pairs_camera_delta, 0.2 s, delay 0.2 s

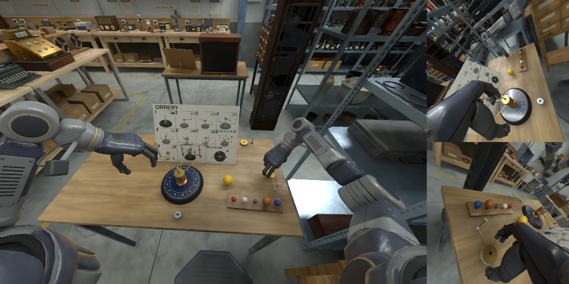R 284 138 685, 0 69 73, -82 41 -39, 63, tips 15 7 124, 24 86 125, 6 85 125, -10 40 66, -21 39 60. L -226 75 441, 0 68 73, -89 33 -31, 58, tips 15 -10 125, 24 -83 125, 6 -84 126, -10 -40 66, -21 -39 60. Base. Camera 1484, 0 -69 -72

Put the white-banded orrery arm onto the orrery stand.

R: position x=+0 y=+19 z=+20 rotation rx=+0.1 ry=+0.0 rz=+0.0 grip=-1 thumb thumb_x=+0 thumb_y=+0 thumb_z=+0 index index_x=+0 index_y=+0 index_z=+0 middle middle_x=+0 middle_y=+0 middle_z=+0 ring ring_x=+0 ring_y=+0 ring_z=+0 little little_x=+0 little_y=+0 little_z=+0 | L: position x=+0 y=+0 z=+0 grip=+1 thumb thumb_x=+0 thumb_y=+0 thumb_z=+0 index index_x=+0 index_y=+0 index_z=+0 middle middle_x=+0 middle_y=+0 middle_z=+0 ring ring_x=+0 ring_y=+0 ring_z=+0 little little_x=+0 little_y=+0 little_z=+0 | base forward=+0 left=+0 turn_left=+0.0
